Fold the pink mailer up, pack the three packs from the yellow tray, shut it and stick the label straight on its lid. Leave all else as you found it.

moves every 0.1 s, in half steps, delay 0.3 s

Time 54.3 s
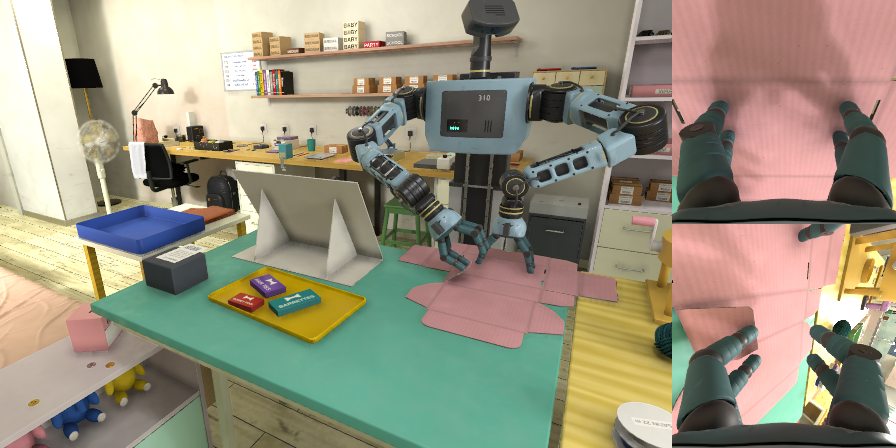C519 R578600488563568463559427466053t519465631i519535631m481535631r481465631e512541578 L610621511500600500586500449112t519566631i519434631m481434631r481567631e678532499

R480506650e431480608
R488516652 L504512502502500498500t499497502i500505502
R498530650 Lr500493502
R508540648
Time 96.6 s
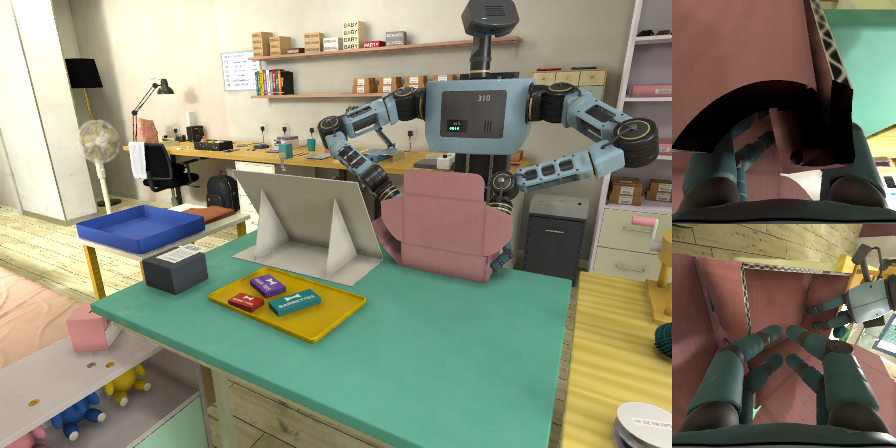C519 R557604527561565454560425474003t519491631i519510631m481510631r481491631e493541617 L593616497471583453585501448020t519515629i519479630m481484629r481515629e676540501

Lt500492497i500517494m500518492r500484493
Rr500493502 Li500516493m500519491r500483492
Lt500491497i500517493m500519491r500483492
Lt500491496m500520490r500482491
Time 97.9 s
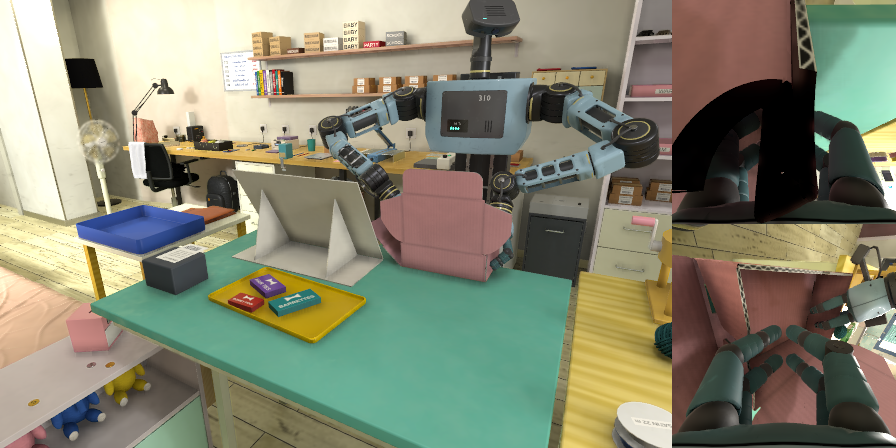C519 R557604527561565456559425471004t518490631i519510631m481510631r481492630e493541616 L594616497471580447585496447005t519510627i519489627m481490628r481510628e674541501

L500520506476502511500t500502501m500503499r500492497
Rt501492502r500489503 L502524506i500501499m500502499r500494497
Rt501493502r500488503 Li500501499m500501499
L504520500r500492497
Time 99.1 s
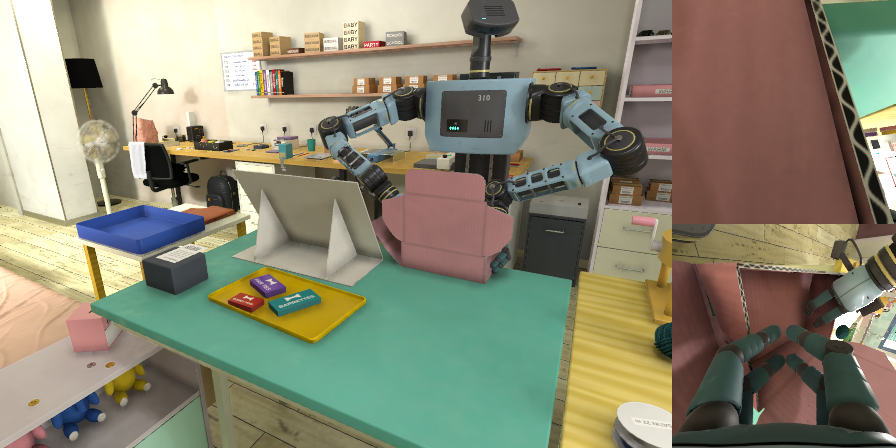C519 R557604527563565458557424468003t518490631i519510631m481510631r481493630e493542615 L593617498471570435585489449007t518513629i519490627m481493627r481515630e670545501

R510514510512500488500
hold
hold
hold
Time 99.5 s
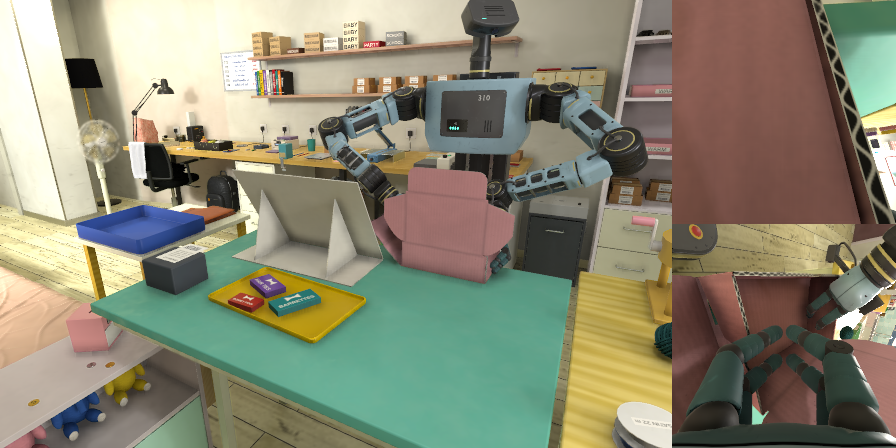C519 R557604528566565463553425461002t519491631i519510631m481510631r481489632e493542614 L593617498471570435585489449007t518513629i519490627m481493627r481515630e670546502

L504508498500504504500t500496499r500490496
Rt501492503r500488503 L504498498506506500500t500498500m500501500r500495499
Rr500488502 L502490498510506498500t500501500m500499500r500501500
L502478500514506496500t500503500i500497500m500497500r500503500
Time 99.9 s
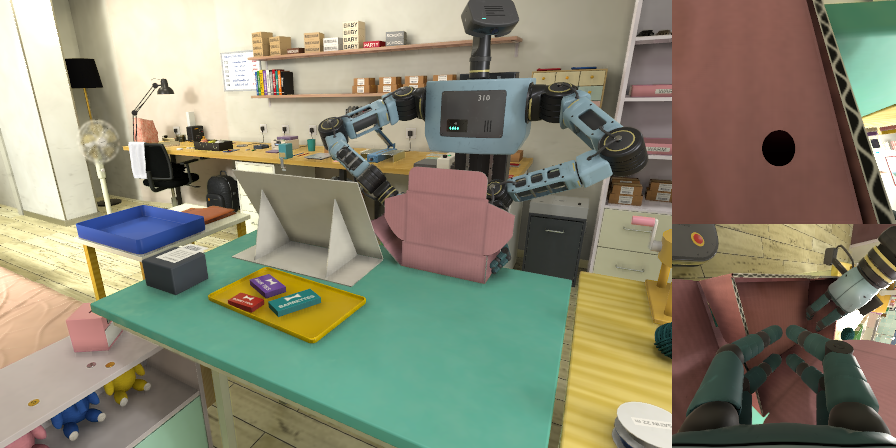C519 R558604528566565464553425460003t519491631i519510631m481510631r481489632e493542614 L593617498471570435585489449007t518513629i519490627m481493628r481515630e670545502

Rr500489502 L506462504522504493500t500505500i500495500m500496500r500505500
L510446514530502491500t500503500i500496500r500504500
L513434520538500489500
L515428526542500487500m500498500r500501500e528440491
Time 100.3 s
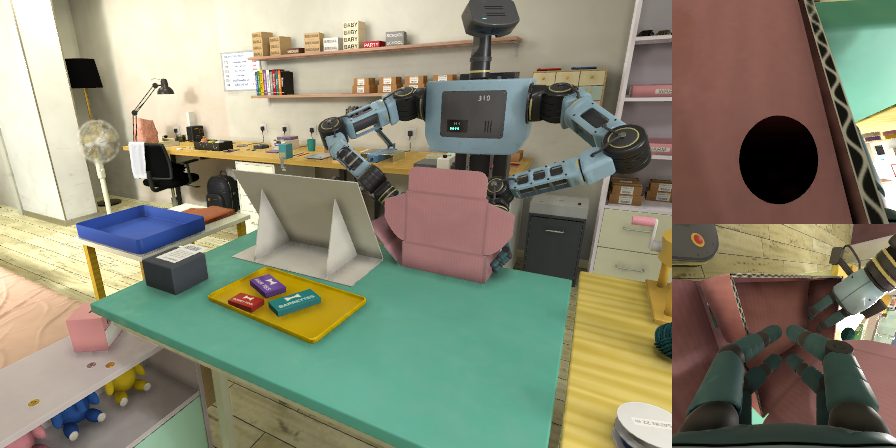C519 R558604528566566464553425460003t519490631i519510631m481510631r481489631e493542614 L594615498472576441584490447012t518516630i519488628m481490628r481518630e672542501

L515426528544498487500t500502501i500497502m500493502r500501500
Rt500493502r500490503 L517428526546498485500t500503501i500495502m500492502r500501500
L526446509547498481500t500504501i500494502m500492502
L532468491547498477500i500495502m500494502r500501501
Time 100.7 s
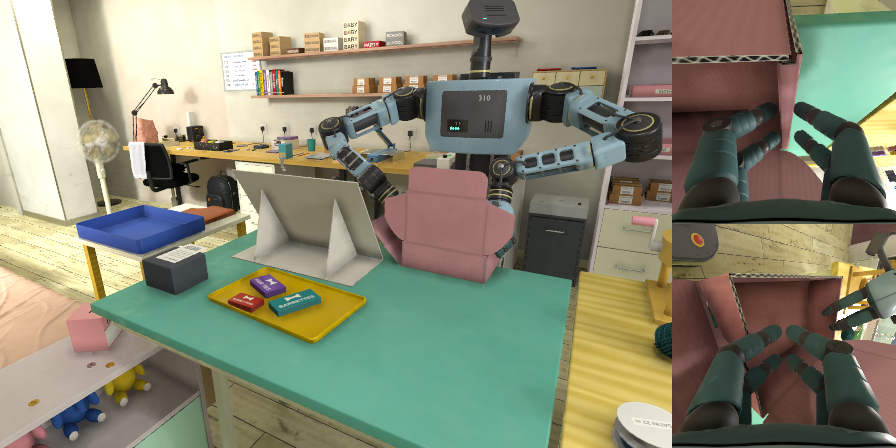C519 R558604528566565464552425460003t519490632i519510631m481510631r481489631e493542614 L596605501477588458584496446016t518518630i519485628m481487628r481520630e677534499

L526492483547500473500
Rt501492501r500491502 L514508486543500473500i500498501
L504522494535500479500
Rr500492502 L498530498522500487500
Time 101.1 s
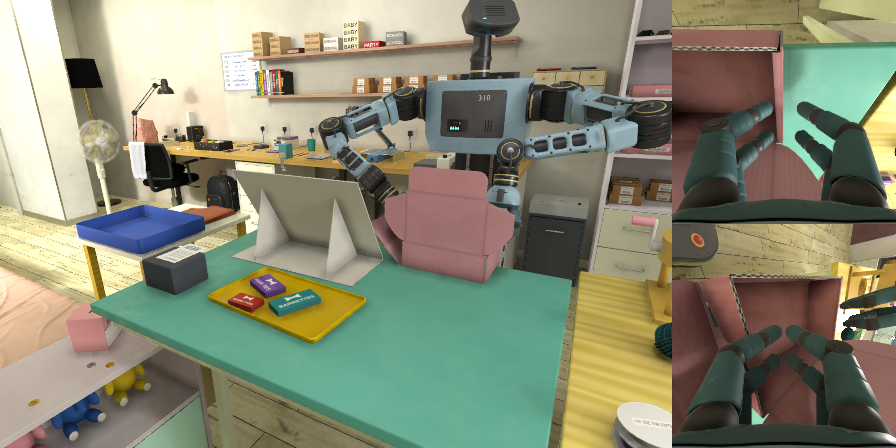C519 R558604528567565464552425460003t519491631i519510631m481510631r481489632e493542614 L601599502488597480584500446026t518521631i519479630m481479631r481521631e680528499

L498536500512500492500
L500538502506500496500
Rt500492503 L500530502
R506508504r500492502 L502524500502500498500i500498501
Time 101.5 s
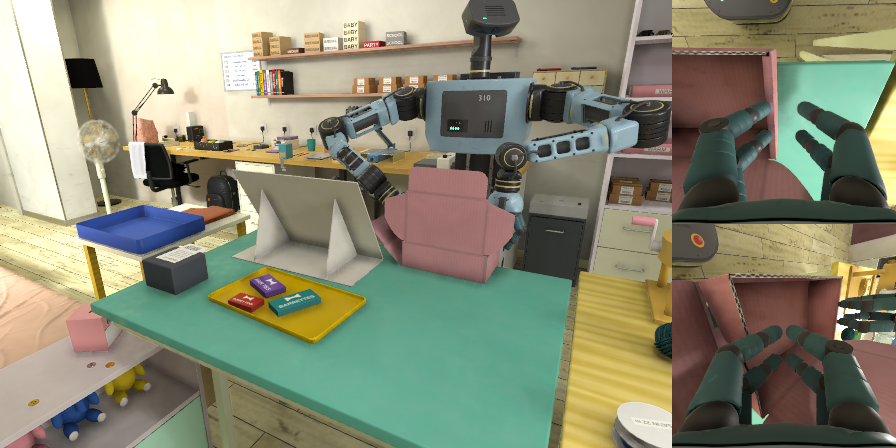C519 R558604528567565464552425460003t519491630i519510631m481510631r481490631e493542614 L601602501497600496584500446026t518521631i519479630m481479631r481522631e677529498

R514470506t500491503 L504508496i500500501m500499500
R518430510t501484503i500506500m500506500r500486502 L506488498
R495416528496500508500t501472500i500518500m500518500r500473499 L504474500m500502500
R463426547493502520500t500478498i500525500m500525500r500478498 L500464506
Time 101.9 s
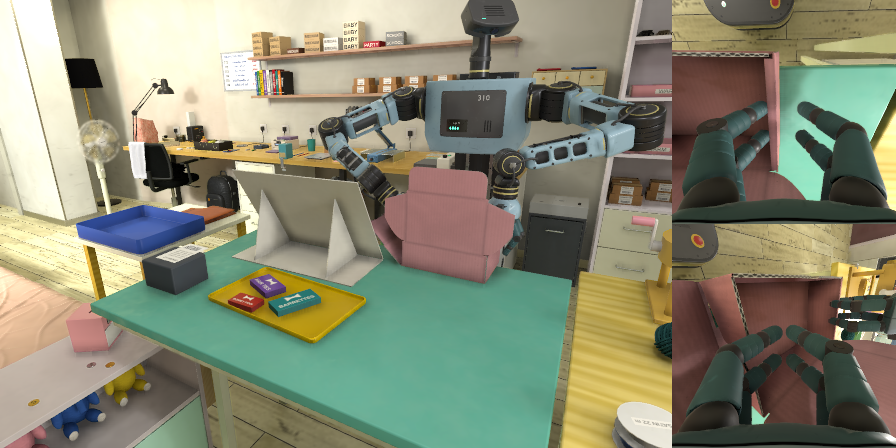C519 R558604529567565464552425460005t518489631i519510631m481510631r481487632e493542614 L601606501498600498584501446029t518521631i519476631m481476631r481522631e676531498

R432450560493502532500t499488498r500487498 L479454523496506504500i500501500e486480494
R418464566493502536500t499498499r500497499 L455446543496512508500
R412468566493502538500t500502500 L426456566498518510500
R410472566493502540500 L410476580500522510500
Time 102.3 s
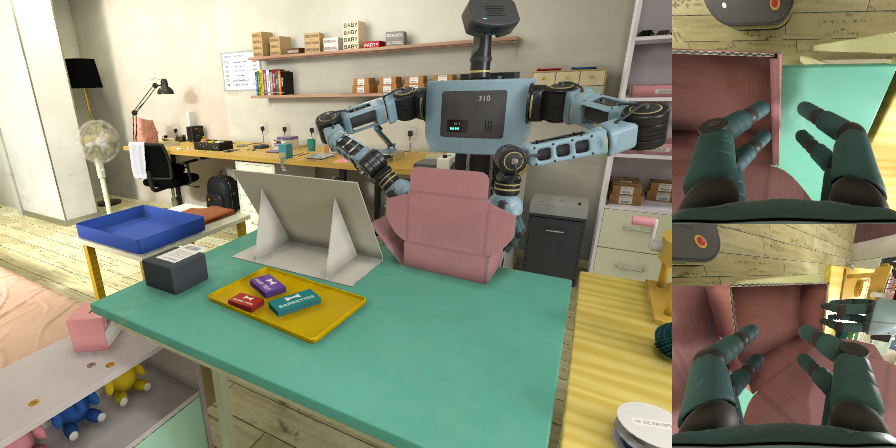C519 R555593534561569462557428461051t519463631i519530632m481530632r481464631e490535622 L601601502497600497584501446028t518521631i519478631m481478631r481522631e676529498

R408472566493502538500 L406514585502524510500
R408476568493502536500 L416550578504522508500
R406484565495502526500 L440590556e430546506
R406496565498500518500 L467614533502508506500
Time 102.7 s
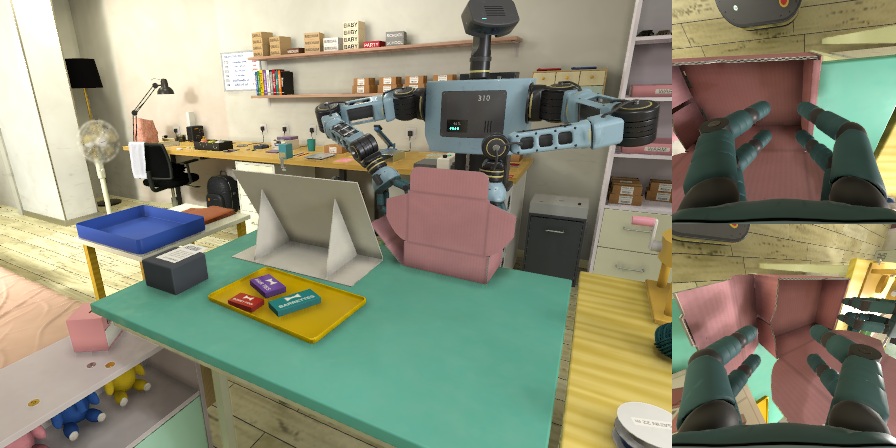C519 R540588544546579458570439463055t519464631i519535631m481535631r481464631e490527637 L588596512492600497578504437027t518521631i519478631m481478631r481522631e666528496

R410516562 L488612516
R416536558 L498594506
R431562548 L502572502
R447578537 L504556500
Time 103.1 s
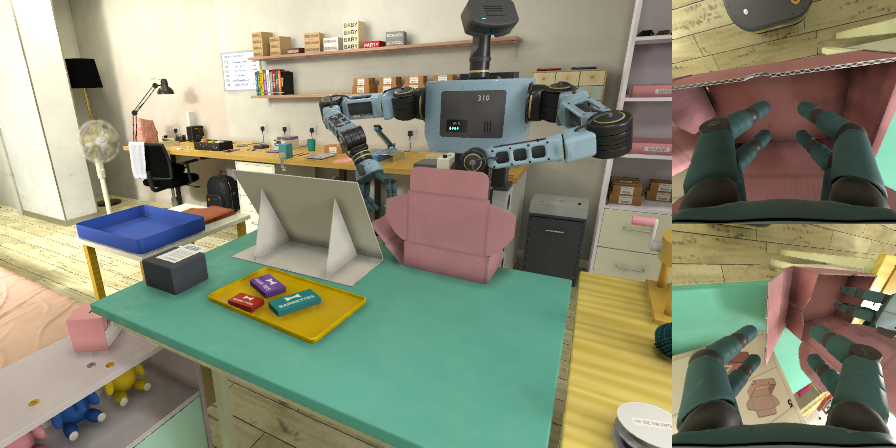C519 R526587553536582456577447464055t519465631i519535631m481535631r481464631e494522651 L580611519490599499573507432027t518521631i519478631m481478631r481522631e656536497

R467566523 L504536500
hold
hold
Lt500502502
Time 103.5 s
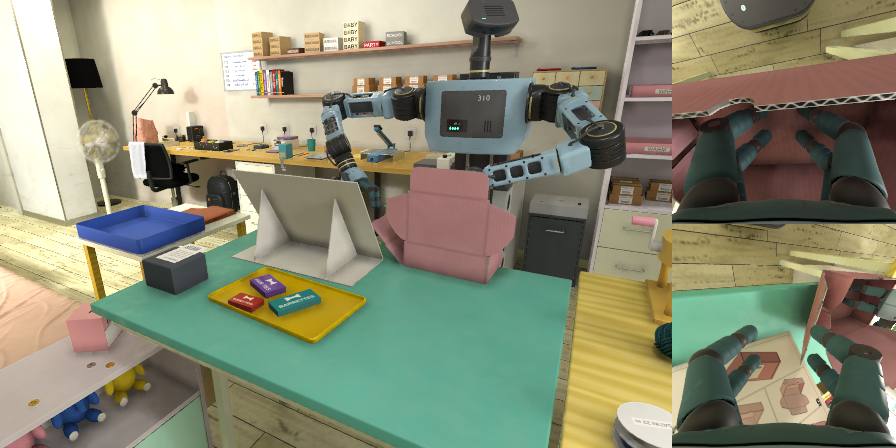C519 R517595559536582456577447464055t519465631i519535631m481535631r481464631e496521654 L580619519489599499573507432027t519521630i519478631m481478631r481522631e655540499

R500502500 Lt500503503
hold
R504504500 Lt500504503
R516520498500504500500
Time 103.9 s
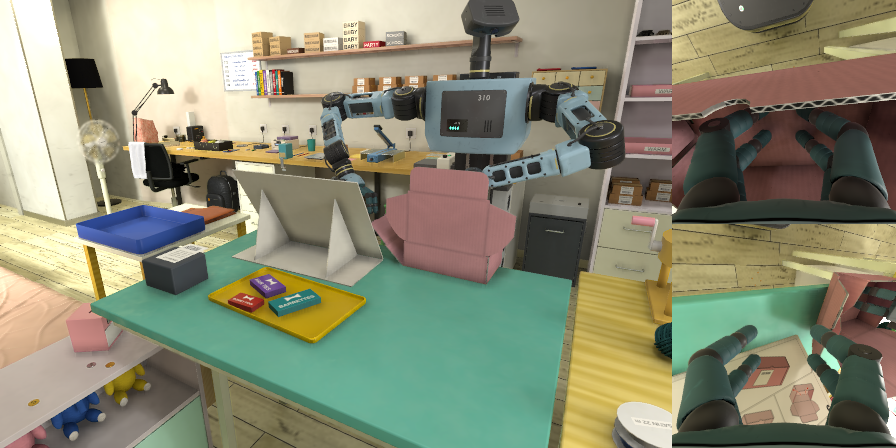C519 R515599560536582456577447464055t519465631i519535631m481535631r481464631e496522654 L580620519490600499573506432026t518520630i519478631m481478631r481522631e655540499

R528536497 Lt501505503
R538534489500504500500
R545518481500504502500 Lt501506503
R555484467504504506500 Lt500506503
R571456456508504512500
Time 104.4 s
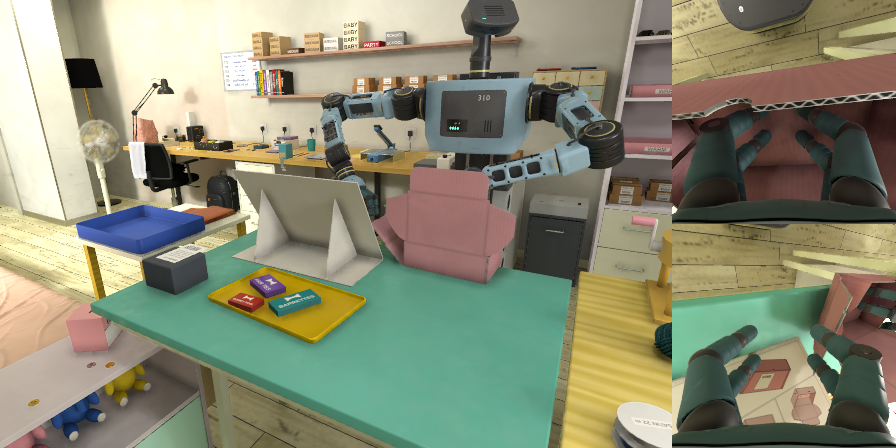C519 R517602560535583456577447463055t519465631i519535631m481535631r481464631e495523652 L580619519491600499573506432026t519520630i519478631m481478631r481522631e654540499

R586440446513504520500e476512431 Lt500506503
R594440441517506526500 Lt500506503
R596450439523508535500 L504518500502500504500
R594460439525512539500t500499500i500501500m500501500r500499500 Lt500507503
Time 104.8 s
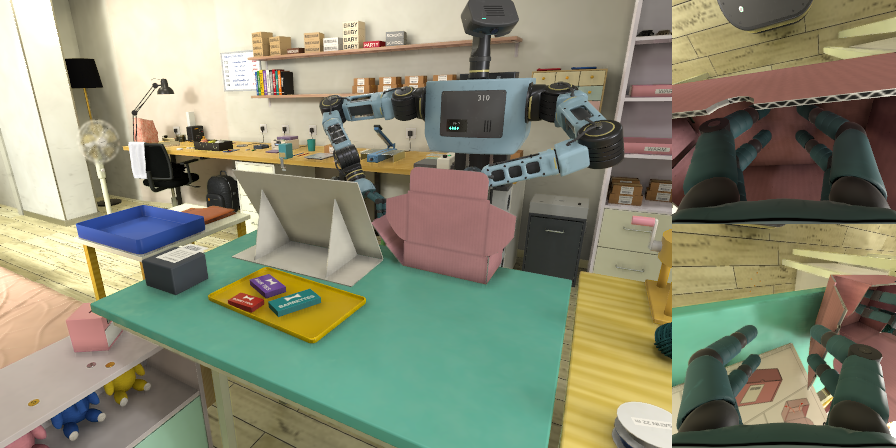C519 R524602556533584457577450461055t519465631i519535631m481535631r481464631e494525649 L580619519491600499573506432027t519521631i519478631m481478631r481522631e654540499

R588474442523512539500
R578486446521512535500i500502500m500502500
R566502446517510530500t500499500
R552514443511508528500t500498500i500503500m500502500r500498500
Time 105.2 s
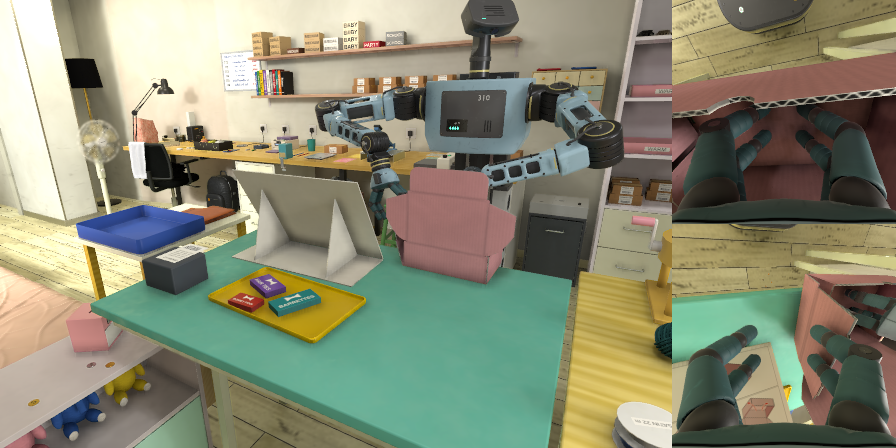C519 R540593547515593468583470453055t519464631i519535631m481535631r481464631e489529622 L580619519491600499573506432026t519521631i519478631m481478631r481522631e654540499

R544528441503506530500 Lt500508503
R536538443495506532500i500506500e551518391 Lt500509502
R529548447487506530500i500508500
R521556451483504526500i500509500
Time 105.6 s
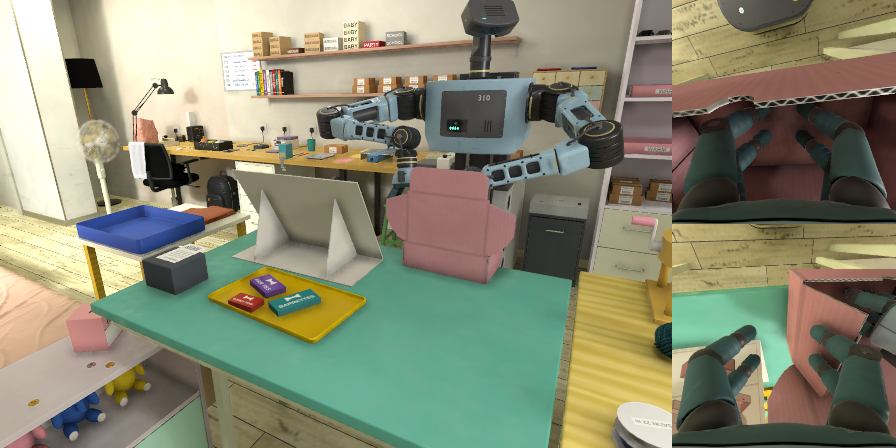C519 R549594539497597476584489447054t519463631i519533631m481537631r481463631e494532599 L580619519491600499573506432026t519521631i519478631m481478631r481522631e654540499

R509562460479502521500i500508500
R497566470477502519500i500502500m500499500r500501500
R489564480478500515500t500506499i500490500m500491499r500509499 Lt500510503
R484556488480500513500t500513498i500477497m500481497r500519497
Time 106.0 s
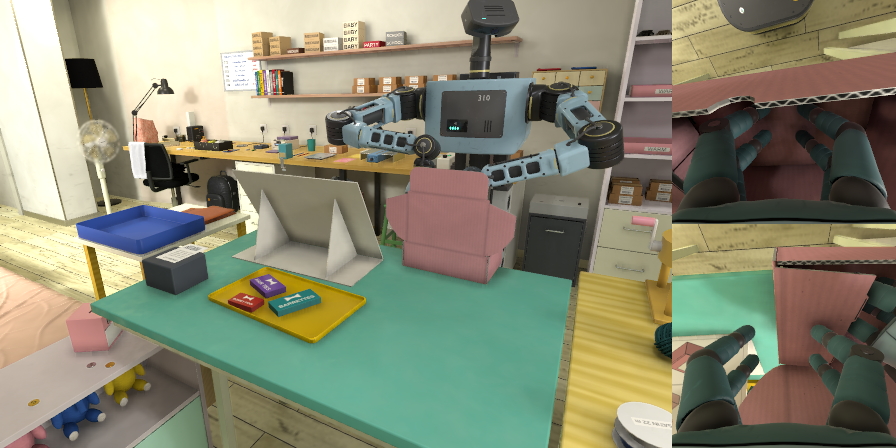C519 R553601530482594471583499445060t519462631i519538631m481538631r481462631e501536588 L580619519491600499573506432026t519521631i519478631m481478631r481522631e654540499

R486544496484500512500t500521495i500465491m500469491r500531491 Lt500510503
R488536500488500510500t500516496i500471492m500475493r500525493 Lt500511503
R490530504490500508500t500496502i500504502m500508502r500494502
R494526504492500506500t500492504i500511504m500515505r500491504
